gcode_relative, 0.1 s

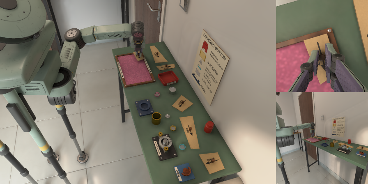R 581 464 901, 1 40 -92, 100 -2 0, 11. Base. Camera 591 -670 1740, -1 68 -73, 100 2 1

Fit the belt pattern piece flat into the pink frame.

G91 G1 X0.3 Y-0.3 Z-2.3 A0.0 B0.0 C0.0 S0.0
